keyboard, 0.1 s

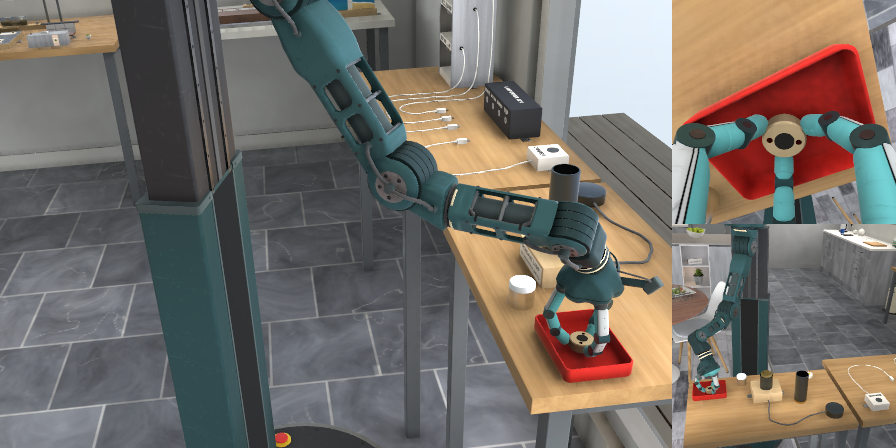R 362 754 970, -1 100 0, -77 0 -64, 34, tips 0 -25 151, 22 13 151, -22 13 151. Base. Camera 1579, -2 47 88, 100 5 0

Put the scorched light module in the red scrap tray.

> f1 x15
